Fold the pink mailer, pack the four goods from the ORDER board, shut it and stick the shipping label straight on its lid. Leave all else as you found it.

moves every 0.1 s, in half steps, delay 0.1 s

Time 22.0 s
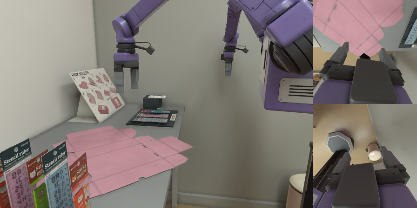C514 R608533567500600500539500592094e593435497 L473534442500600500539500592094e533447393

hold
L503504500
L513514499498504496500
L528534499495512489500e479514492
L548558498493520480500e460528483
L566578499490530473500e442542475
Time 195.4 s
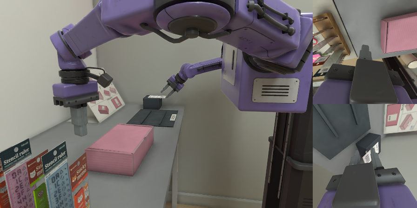C514 R514564580437568538432428517035e627504542 L450551378500600501557499582000e508483319

hold
R506502512503502502500
hold
hold
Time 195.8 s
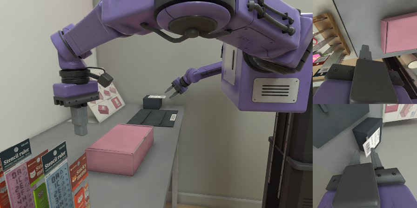C514 R519566590434561544437423513035e630506540 L450551378500600501557499582000e508483319

hold
R492506511
R481514523
R470524528
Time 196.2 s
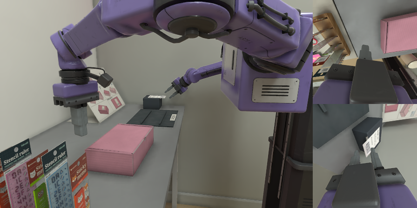C514 R518567591434561544437423513035e629506541 L450551378500600501557499582000e508483319

R467530528
R471528523
R477520518500500500485
R486504509
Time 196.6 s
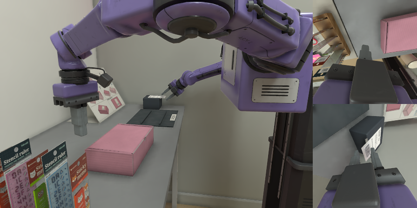C514 R513571596434561544437423513035e623508545 L450551378500600501557499582000e508483319

R492488504502500501476
R498478499
R500488500
R504498498
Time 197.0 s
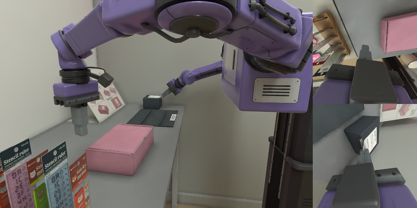C514 R511568597433559545439421512001e622508545 L450551377500600501557499582000e508483319

hold
R504500498
R504500498498500496500
hold
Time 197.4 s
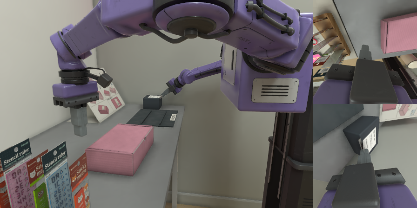C514 R511568597434560545438422512000e623508545 L450551378500600501557499582000e508483319

hold
R500500500
hold
R496486502
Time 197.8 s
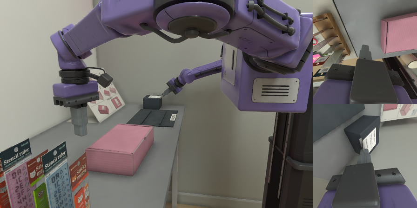C514 R512567597435561545437423513000e623507545 L450551378500600501557499582000e508483319

R488460503
R484428495
R484402478
R483400448496498499500
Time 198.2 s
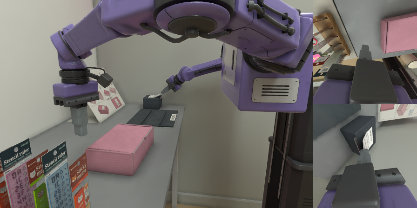C514 R510560596435561545437423513000e623504545 L450551378500600501557499582000e508483319

R479418410494496498500
R475444382491496496500
R471462367488498489500
R467470362483498483500
